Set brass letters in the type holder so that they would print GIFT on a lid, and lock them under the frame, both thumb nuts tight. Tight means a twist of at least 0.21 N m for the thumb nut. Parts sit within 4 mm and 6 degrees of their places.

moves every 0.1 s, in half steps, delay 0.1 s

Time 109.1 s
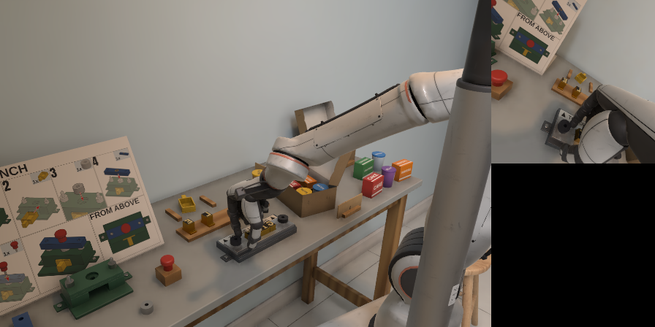C523 R492645475499600500445499584019t521538677i521595678m509562605r486557594l470555585e590530400

R456500494i500501500
R456496474i500503501
R460498468t507507499
R490498454t509511499
R528500444t505509499
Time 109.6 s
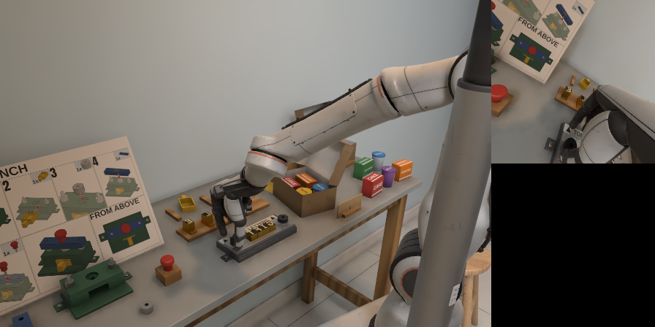C523 R482645474500600500446500584025t519532677i522595678m509562606r486557594l470555585e582529406

R546498470t500501500
R546498508
R548502526t498498500i499498499
R546504532i499491498
R514502546i499487497
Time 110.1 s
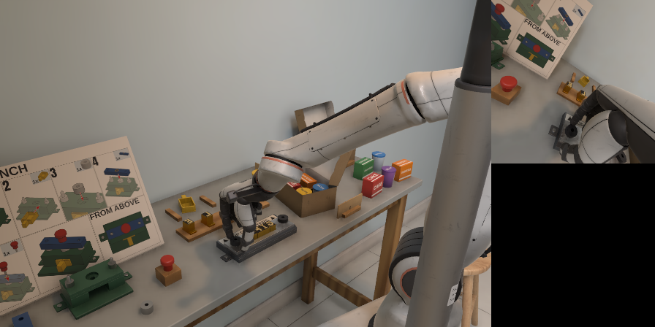C523 R490644470499600501445499584023t522539676i522605680m509562606r486557594l470555585e592530400

R476500556i500490498
R458500530i500498499
R458498494i500501500
R456496474i500502501
R460498468t507506500
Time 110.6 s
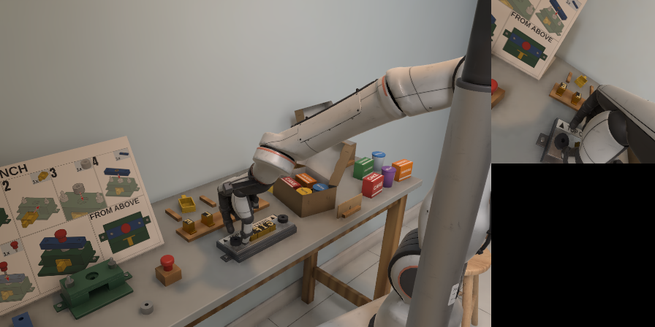C523 R486645478501600500446501584024t515533677i522593677m509562605r486557594l470555585e584529405

R490498454t509510500
R528498444t505509499
R546498470t501502500
R546500508t498499500
R546502526
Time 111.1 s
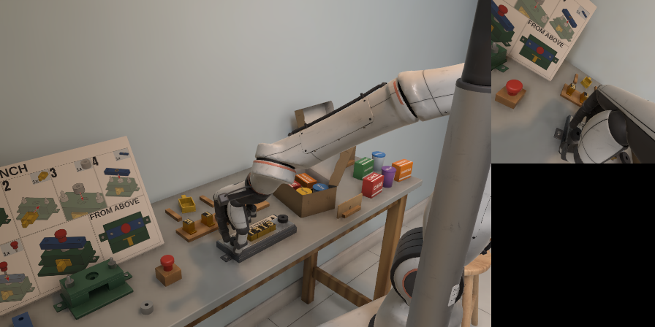C523 R486644467499600501446499584018t524540677i522597679m509562606r486557594l470555585e590530403

R548504532i499492499
R516504546i499489498
R476502556i500490498
R456500532i500498499
R456498494i500501500
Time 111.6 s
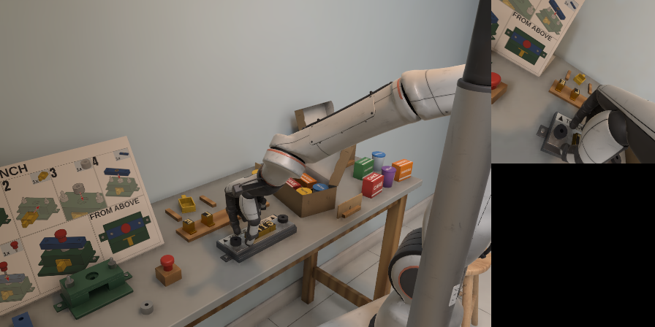C523 R490645478500600500446500584018t522538677i521594678m509561605r486557594l470555585e587529402

R458496474
R460498468t508506499
R490498456t509510499
R528500444t506509499
R546498470t500501500i500501500m499500500
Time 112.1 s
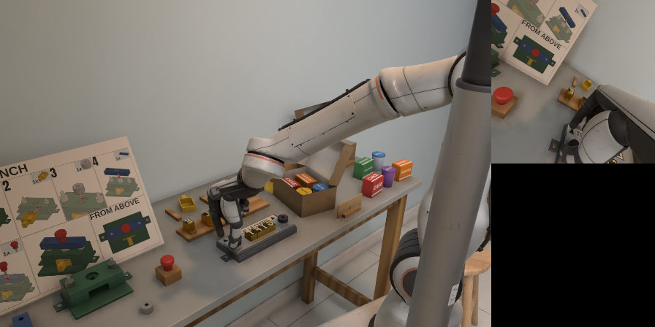C523 R482645472501600500446500584019t522538676i522594678m509562606r486557594l470555585e584529406

R540498508
R520502530t498498500
R502504536t498499500i498496500m501500500
R496504524t499499500i499495500
Rm500501500
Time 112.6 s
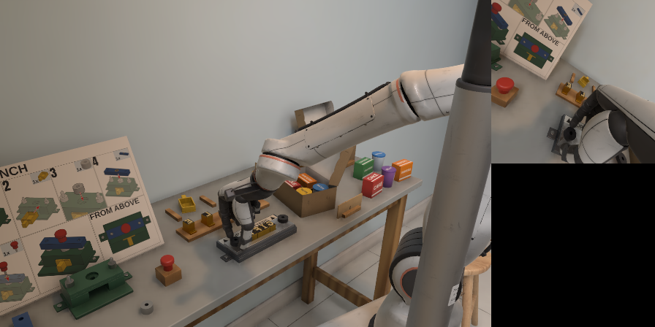C523 R488645472500600500445500584019t522538676i522597678m508561605r486557594l470555585e588529402

R500498502i501499499m499500500
hold
R506500500i500501500
R530500496
R546502498
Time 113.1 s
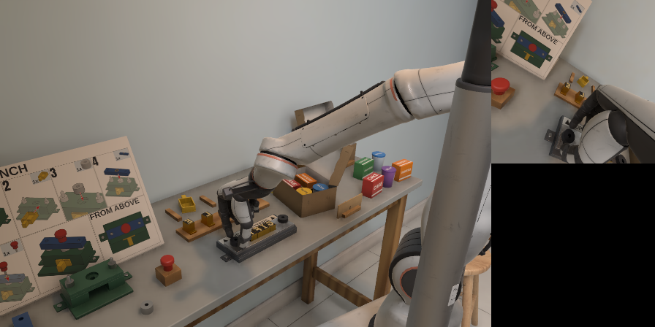C523 R487645473500600500446500584019t521538676i522594678m508562605r486557594l470555585e587529403

R518500526
R478500550
R456500532
R456500494
R456496474
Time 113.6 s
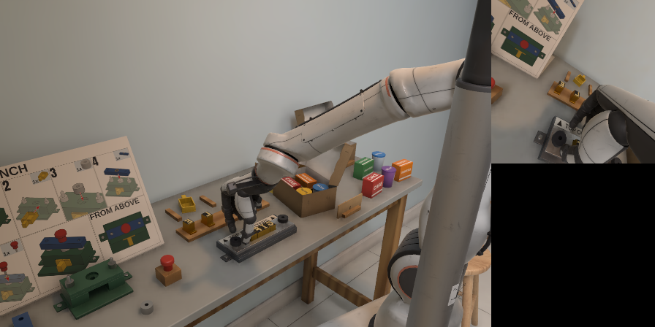C523 R488646479500600499446501584022t518536677i522596678m508562605r486557594l470555585e584529404

R458498468t508507500i500499500
R488498454t509512499
R526500444t506511499
R546498470t501502500
R548498504t498498500
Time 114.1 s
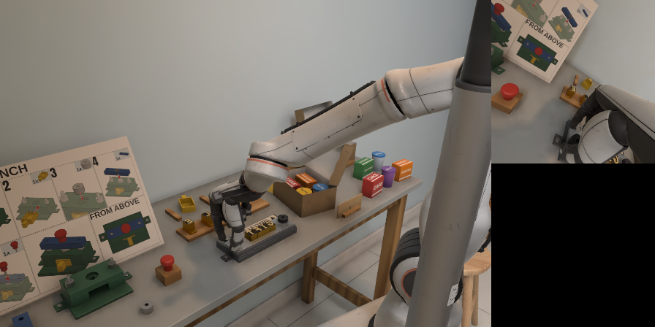C523 R484645469500600501446500584017t523540676i522595678m508561605r486557594l470555585e587529404

R546502526
R544504532
R514504546i499488498
R476500556i500490498
R458500530i500497499
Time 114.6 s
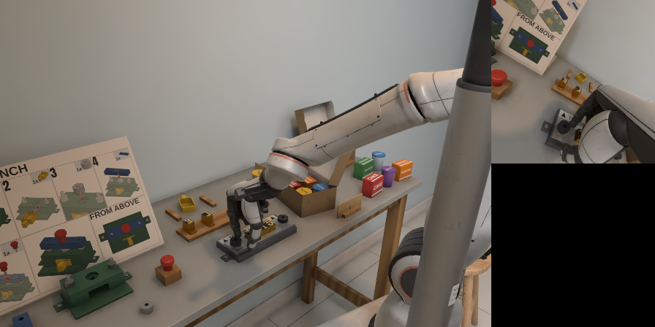C523 R492645475499600500446499584019t521538676i522596678m508561605r486557594l470555585e590530400

R458498494i500501500
R456496474
R458498468t508506500
R488498454t510511499i500501500
R526500444t507510499
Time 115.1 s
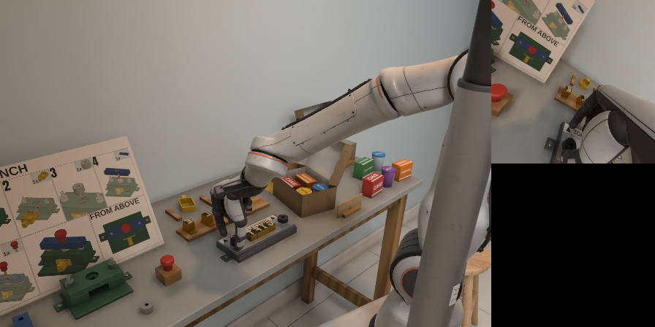C523 R482645474500600500446500584025t518531677i522594678m508561605r486557594l470555585e582529406

R546498470t501502500m499500500
R548498506t498499500
R546500526t497498500
R546504532
R514504544i499490499
